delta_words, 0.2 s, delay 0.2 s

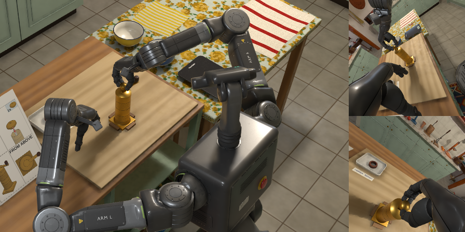R -44 1373 1444, 0 100 0, -73 0 68, 18, tips 14 31 124, 24 63 125, 5 65 125, -10 42 56, -22 42 51. L -142 1338 1176, 1 100 0, -40 0 -92, 94, tips 15 7 125, 24 -101 125, 6 -102 126, -10 -40 66, -21 -39 59. Base. Camera 1571, 7 72 69, 100 -9 0

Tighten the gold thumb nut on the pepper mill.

R up 4 cw 5 close 15t505520493i498489497m500490496r499501499l500500500 L right 0 open 1t500500500i500500501m500500500r500500500l500500499 B500500500
